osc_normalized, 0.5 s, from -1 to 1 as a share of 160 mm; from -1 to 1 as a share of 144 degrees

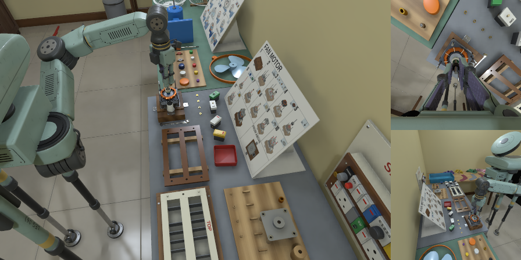R 546 346 147, 0 0 -100, 59 -81 0, 14. Base. Camera 571 -477 770, 6 66 -75, 99 -14 -4

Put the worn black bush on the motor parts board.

[0.002, -0.003, 0.144, 0.000, 0.000, 0.000, 0.84, 0.000, 0.000, 0.000]
